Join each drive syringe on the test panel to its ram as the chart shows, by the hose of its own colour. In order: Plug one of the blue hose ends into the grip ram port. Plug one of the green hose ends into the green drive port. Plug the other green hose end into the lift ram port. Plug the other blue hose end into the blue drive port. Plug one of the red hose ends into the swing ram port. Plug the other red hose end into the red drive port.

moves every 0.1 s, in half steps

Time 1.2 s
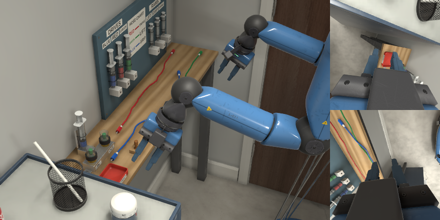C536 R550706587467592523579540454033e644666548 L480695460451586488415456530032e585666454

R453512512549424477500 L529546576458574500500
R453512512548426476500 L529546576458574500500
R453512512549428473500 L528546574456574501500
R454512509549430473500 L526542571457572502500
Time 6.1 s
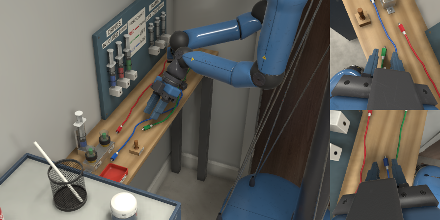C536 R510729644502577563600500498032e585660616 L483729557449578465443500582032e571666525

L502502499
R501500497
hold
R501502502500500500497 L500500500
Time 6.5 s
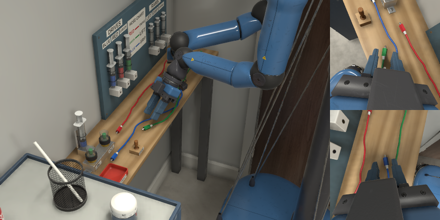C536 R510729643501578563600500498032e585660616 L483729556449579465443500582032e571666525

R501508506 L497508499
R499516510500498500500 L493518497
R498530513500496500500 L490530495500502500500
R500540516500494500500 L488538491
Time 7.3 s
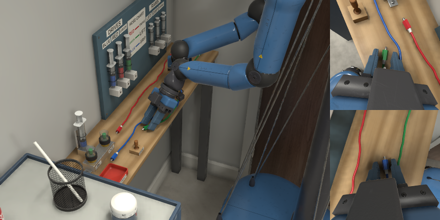C536 R510739647499578563600500501029e582659617 L480739555449579465444500583032e568666528

R500506500
L502502499
hold
R500500500498500501471 L500500500500500500468
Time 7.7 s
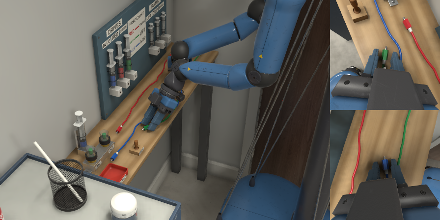C536 R510740647499578563600500501029e582659617 L480740555449579465444500583032e568666528

hold
hold
hold
hold
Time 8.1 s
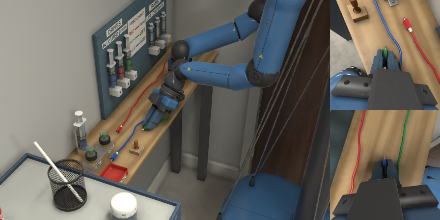C536 R510740647499578563600500501014e582659617 L480740555449579465444500583014e568666528

hold
hold
hold
R500490500 L500492500
R500478500500496500500 L501480502500502500500
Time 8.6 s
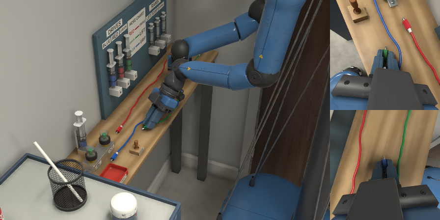C536 R510739647499578563600500501013e583659617 L480739555449579465444500583013e568666528

R498458504500484500500 L500456512500514500500
R495438508502470499500 L499434526500528500500
R498428515502454499500 L501428548500542500500
R498430524500440500500 L504432572500552500500
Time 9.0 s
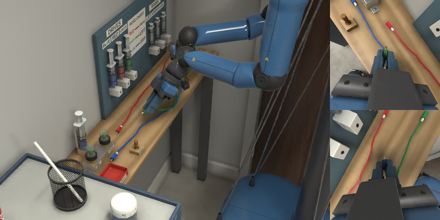C536 R509727648486578561597500523013e595664619 L480727561443579476461500592013e573667524

R501446528501434502500 L507446592500560500500
R499464526503434501500 L508462605500562500500
R499476526502434499500 L511474610500562500500
R499480526500434500500 L511478610500560500500
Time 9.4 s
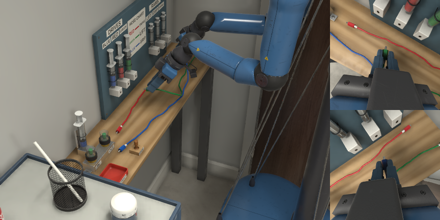C536 R509718655456579544570500571013e613666621 L482717586439579507512501599013e573667524

R498482524501438502500 L504484596503552501500
R496486524501448502500 L499490575503542501500
R489494516500464500500 L492498545502528499500
R485504509500480500500 L486504520500516500500
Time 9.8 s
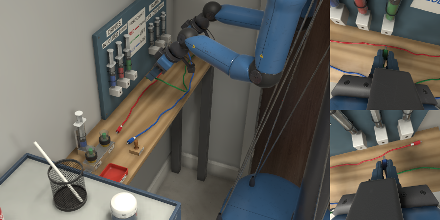C536 R508715659444578527544501590013e618667621 L482715600443579523537500593013e570666527

R489506505502492499500
L496502500500502500500
R500498500500498500500 L499500498
hold
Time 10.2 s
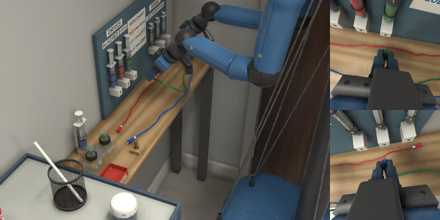C536 R507716659443578525540500592013e616667621 L480716600443579525540500592013e569666528

hold
R497500502 L496500500
R491502505501500502500 L489502502
R487502513502500503500 L482502501500502500500
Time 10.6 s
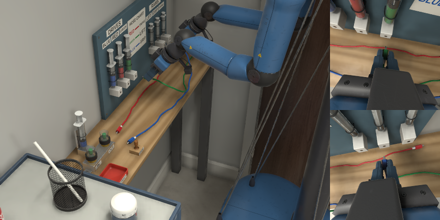C536 R506716660442578525540500592013e616667621 L480716600443579525540500592013e569666529

R482502516502500503500 L476500503
R479500515502500503500 L477500505
R482500513 L478500506
R483500510 L483500506
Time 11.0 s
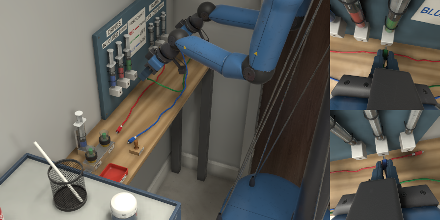C536 R501717663441576526540500592013e612666623 L474717601443579525541500591013e565666531

R484500508 L484498508
R483498506 L484498508
R482498509 L482500509
R478498511 L477500509
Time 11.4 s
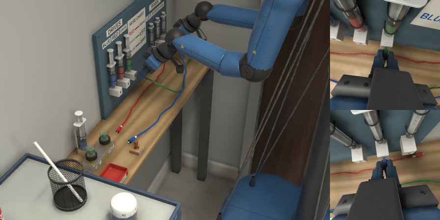C536 R499717664441577526540500592013e609666624 L472716602444579525541500591013e563665533

R474498511 L474500511
R472498512 L474500511
R472498512 L472500512
L477500509502500503500
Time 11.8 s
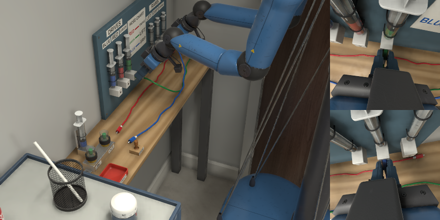C536 R498717665442578525540500592013e607666625 L471716603445580525541500591013e561665535

hold
hold
R474498511
R472498512
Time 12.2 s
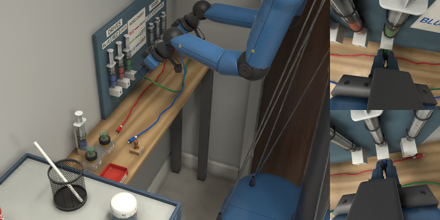C536 R498717665442578525540500592013e606666625 L471716603445580525541500591013e561665535

R469498514
R465498516
hold
hold
hold
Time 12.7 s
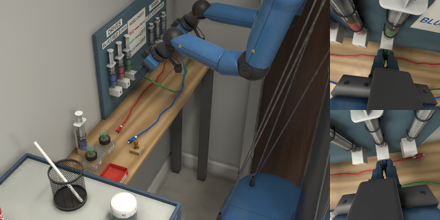C536 R498717665443578525540500592013e605665625 L471716603445580525541500591013e561665535

R464498517
R459498518
hold
hold
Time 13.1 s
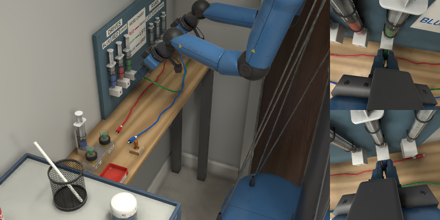C536 R498717665443578525540500592014e605665625 L471716603445580525541500591013e561665535

R467498515 L482498509
R472498512 L485498507
R482498509 L492498502
R491498505 L498498501
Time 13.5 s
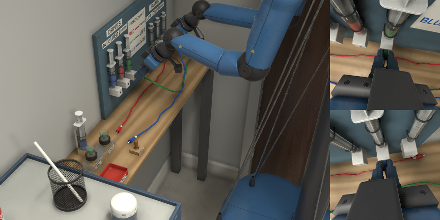C536 R498717665442578525540500592013e606666625 L471716603444579525541500591013e562665534

R497498502 L502498499
R500498500 L503498498
L503498498
hold
hold
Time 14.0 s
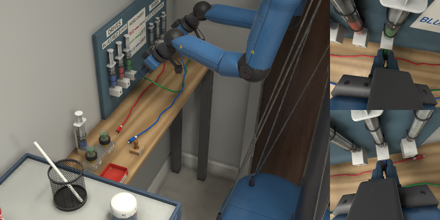C536 R498717665441576526540500592013e608666624 L471717603443578526541500591013e563665533

R500498500501500502519 L503498498500500500519
hold
L505498497
hold
hold
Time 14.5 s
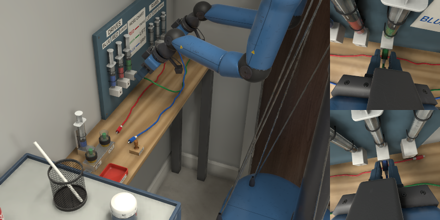C536 R498717665441576526540500592026e608666624 L472716602443578526541500591030e563665533

hold
hold
hold
hold
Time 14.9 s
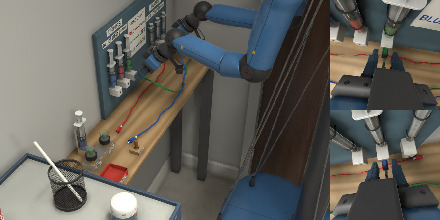C536 R498717665440576526540500592032e609666624 L472716602443578526541500591032e563665533

hold
hold
R505502497499500498500
R510506497
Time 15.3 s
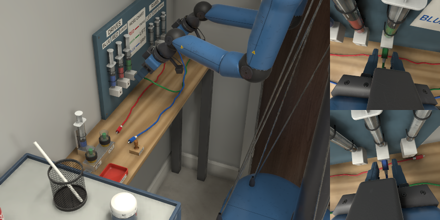C536 R498717664441576526540500592032e609666624 L472716602443578526541500591032e563665533

L500500500
R502502499
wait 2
R500500500500500500468
R498498501
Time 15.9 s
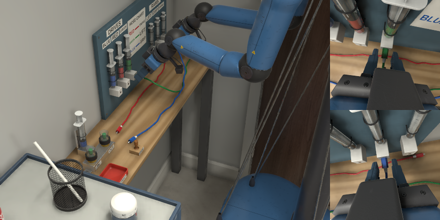C536 R499718664441577526540500592032e609666624 L472716602443578526541500591032e563665533

R498498501
hold
hold
hold
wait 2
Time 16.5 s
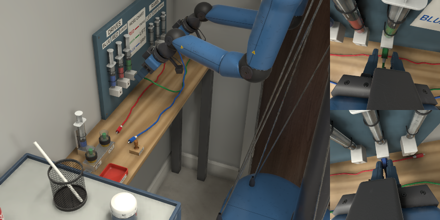C536 R499718664441577526540500592013e609666624 L472716602443578526541500591032e563665533

R500500500499500498500
R500500500498500497500
R497500502497500495500
R493500504
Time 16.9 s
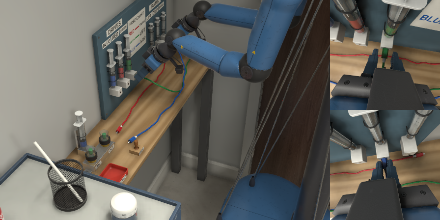C536 R499717664443579524540500592013e608666624 L472716602443578526541500591032e563665533

R487500506499500498500
R482500509
R480500510
R478500511
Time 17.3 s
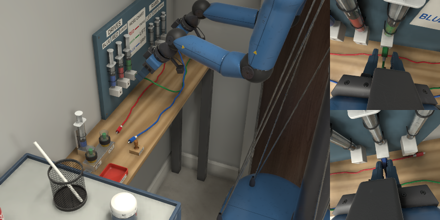C536 R499717664444580524540500592013e606666625 L473716602443578526541500591032e563665533

hold
R478500511
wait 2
R473500514
R471500513
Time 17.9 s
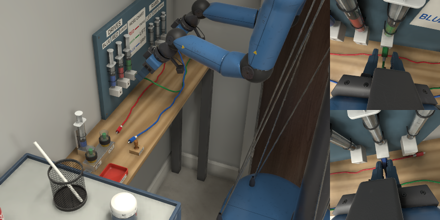C536 R499717664445580523540501592013e605665625 L473716602443578526541500591032e563665533

R469500514
hold
hold
R465500516
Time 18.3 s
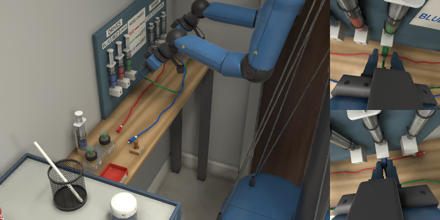C536 R499717664446581523540500592014e605665625 L473716602443578526541500591032e563665533

R464500517
hold
hold
hold
R469498514
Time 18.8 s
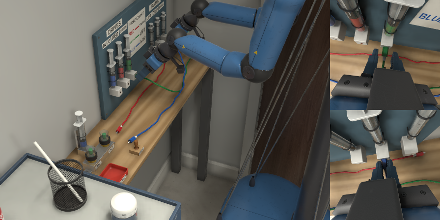C536 R499718664446581523540500592013e604665626 L473716602443578526541500591032e563665533

R475498513
R484498508
R493498504
R500498500
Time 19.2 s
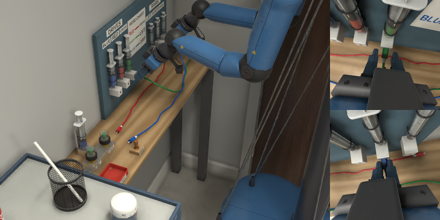C536 R499718664445580524540500592013e606666625 L472716602443578526541500591032e563665533

R503498498
hold
hold
R503498498500500500519
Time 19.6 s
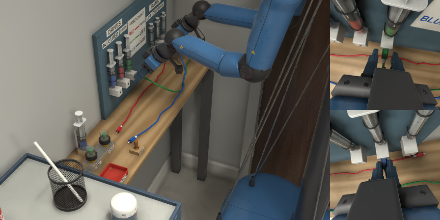C536 R499718664444579524540500592013e607666624 L472716602443578526541500591032e563665533

hold
hold
hold
hold
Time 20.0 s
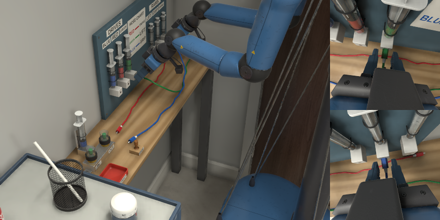C536 R499718664444579524540500592031e608666624 L472716602443578526541500591032e563665533

hold
hold
hold
hold
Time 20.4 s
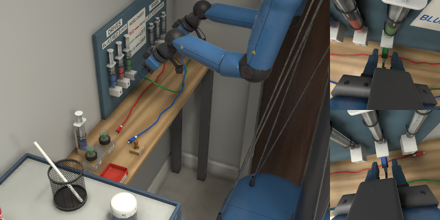C536 R499718664444579524540500592032e608666624 L472716602443578526541500591032e563665533

hold
R508490498 L505494497
R516482495500502500500 L511486495
R528472499500508500500 L519476489
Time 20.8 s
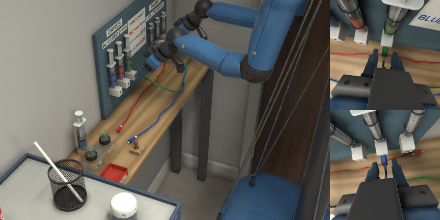C536 R502715664444579525541500591032e609666624 L473714602443578526541500591032e564665532

R537468508500518500500 L523468477500496500500
R543478528503540501500 L511474449500476500500
R545490547503562501500 L496488420500452500500
R548498560500572500500 L487496402500440500500
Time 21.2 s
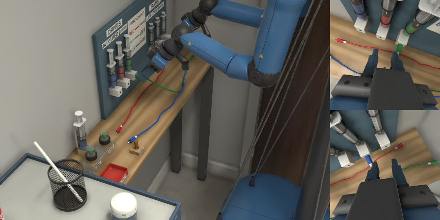C536 R511711671456579543570500571032e614666622 L475710588439578512518500598032e569666528

R549500561500574500500 L483500395500438500500
R549500561502574499500 L482502397498438501500
R551498560502574499500 L483502395498436501500
R551498558502574499500 L487500393498436501500
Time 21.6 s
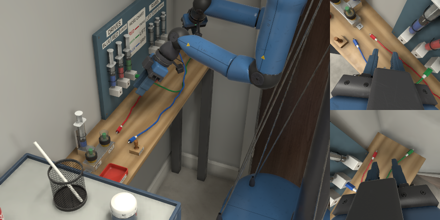C536 R522711684485578560597500524032e608666624 L472710566440578483472500596032e570666526

R552500555502574499500 L489502397500436500500
R552502550502574499500 L491508405500436500500
R550508547500574500500 L491516416498440501500
R544520541500570500500 L493534431497450499500
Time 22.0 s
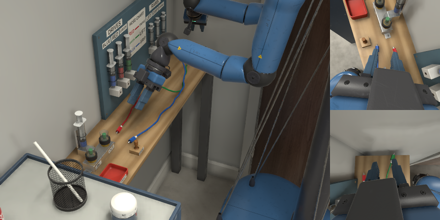C536 R533712695519578559595500469032e597664629 L470713546454578458433500574032e566666528

R537536534500564500500 L495554449499460498500
R526558519500552500500 L499564472500472500500
R514574508500538500500 L502564492500480500500
R507564500500524500500 L503550498500486500500
